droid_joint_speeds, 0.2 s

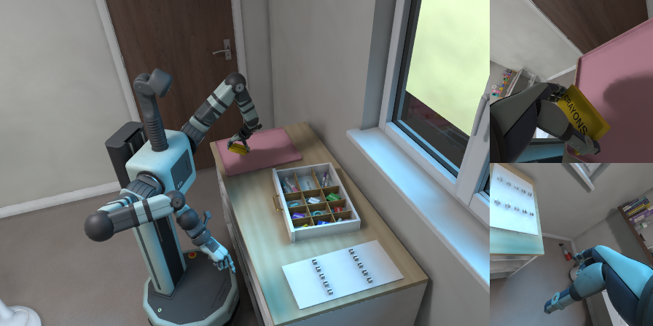R joints 160 64 38 129 72 7 -20, 440 -331 992, 1 0 -100, 97 -25 1, 61, tips 13 -11 103, 12 90 104, 5 37 62, -8 34 55. L joints 143 28 -39 126 29 -27 112, 162 493 843, 1 0 -100, 98 -20 1, 81, tips 14 15 101, 18 -94 101, 3 -93 103, -11 -93 100. Torso joints 670. Base. Camera 886 -1030 2025, -33 72 -60, 93 36 -9

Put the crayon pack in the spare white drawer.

[-0.01, -0.01, 0.00, -0.01, -0.01, 0.00, 0.00, 0.24, 0.000, 0.000, 0.000, 0.000, 0.000, 0.000, 0.000, 0.000, 0.000, 0.000, 0.000, 0.000, -0.08, -0.40, 0.44, -0.22, 0.07, -0.38, -0.07, 0.00, -0.007, 0.006, -0.001, 0.000, 0.000, 0.000, 0.000, 0.000, 0.000, 0.000, 0.000, 0.000, 0.000, 0.000, 0.000, 0.00]
